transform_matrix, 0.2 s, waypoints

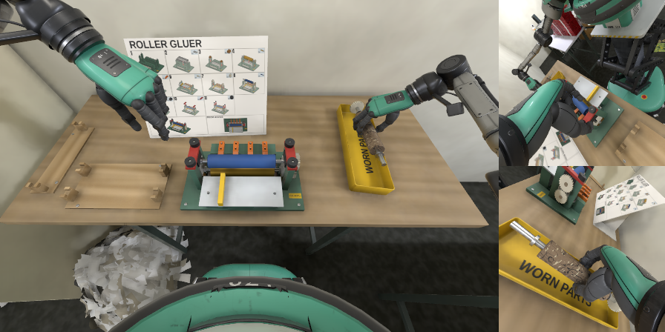R 554 -380 851, 1 0 -100, 13 99 0, 29, tips 15 25 124, 24 68 125, 6 69 125, -10 42 56, -22 42 51. L 378 191 1035, 0 0 -100, 39 92 0, 32, tips 15 -14 124, 15 -79 125, 6 -44 74, -10 -40 66, -21 -39 59. Base. Head 0 50. Camera 123 0 1298, 55 0 -84, 0 -100 0
right matrix: -0.992 0.128 0.006 0.554 0.128 0.992 0.000 -0.380 -0.006 0.001 -1.000 0.851; gripper: 0.029; thumb: 0.015 0.025 0.124; index: 0.024 0.068 0.125; middle: 0.006 0.069 0.125; ring: -0.010 0.042 0.056; little: -0.022 0.042 0.051
left matrix: -0.920 0.391 0.000 0.378 0.391 0.920 0.001 0.191 0.001 0.000 -1.000 1.035; gripper: 0.032; thumb: 0.015 -0.014 0.124; index: 0.015 -0.079 0.125; middle: 0.006 -0.044 0.074; ring: -0.010 -0.040 0.066; little: -0.021 -0.039 0.059
base: 0.000 0.000 0.000
head: 0.002 0.878

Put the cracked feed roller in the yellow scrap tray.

right matrix: -0.988 0.119 0.102 0.552 0.119 0.993 -0.008 -0.378 -0.102 0.004 -0.995 0.838; gripper: 0.014; thumb: 0.018 0.056 0.112; index: 0.022 0.053 0.120; middle: 0.006 0.054 0.119; ring: -0.011 0.042 0.056
left matrix: -0.921 0.389 0.000 0.377 0.389 0.921 0.002 0.192 0.000 0.002 -1.000 1.035; thumb: 0.015 -0.015 0.124; middle: 0.006 -0.043 0.073; ring: -0.010 -0.040 0.067
